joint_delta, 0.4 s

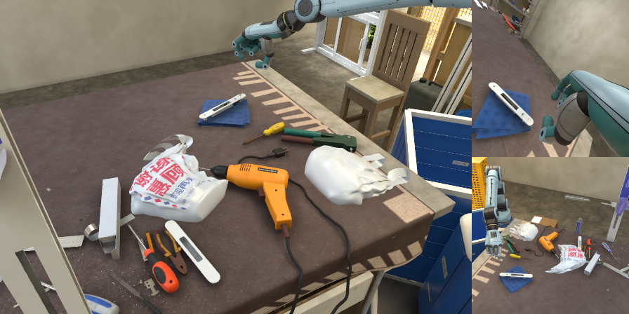R joints 106 26 5 77 13 21 -17, 45 -841 162, -6 -25 -97, -15 -95 25, 24, tips 19 27 128, 20 85 130, 7 52 88, -11 48 79, -25 46 71. Camera 1077 -539 627, -74 -25 -62, -32 95 0

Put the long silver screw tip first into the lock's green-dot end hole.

done
